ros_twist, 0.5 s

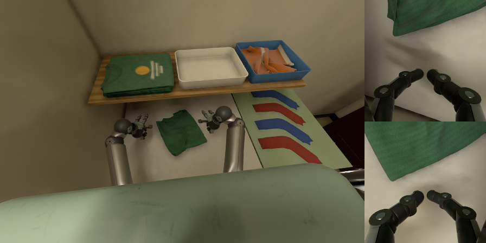R 497 -219 883, 25 9 -96, 97 1 25, 3, tips 0 -11 145, 23 103 129, 0 10 147, -23 102 129. L 507 189 879, 34 -18 -92, -94 1 -35, 4, tips 0 12 145, 23 -102 130, 0 -10 147, -23 -103 129. Base. Head -6 59. Camera 121 -7 1604, 51 -6 -86, -11 -99 0

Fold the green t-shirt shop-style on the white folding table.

right_twist: {linear: {x: -0.005, y: 0.012, z: -0.005}, angular: {x: -0.02, y: -0.01, z: 0.10}}
right_gripper: {position: 0.014}
right_thumb: {thumb_x: 0.000, thumb_y: -0.015, thumb_z: -0.001}
right_index: {index_x: 0.000, index_y: 0.000, index_z: 0.000}
right_middle: {middle_x: 0.000, middle_y: 0.013, middle_z: 0.000}
right_ring: {ring_x: 0.000, ring_y: 0.000, ring_z: 0.000}
left_twist: {linear: {x: -0.010, y: 0.002, z: -0.010}, angular: {x: 0.00, y: 0.00, z: 0.00}}
left_gripper: {position: 0.004}
left_thumb: {thumb_x: 0.000, thumb_y: 0.000, thumb_z: 0.000}
left_index: {index_x: 0.000, index_y: 0.000, index_z: 0.000}
left_middle: {middle_x: 0.000, middle_y: 0.000, middle_z: 0.000}
left_ring: {ring_x: 0.000, ring_y: 0.000, ring_z: 0.000}
cmd_vel: {linear: {x: 0.000, y: 0.000}, angular: {z: 0.000}}
head: {pan: 0.00, tilt: 0.00}
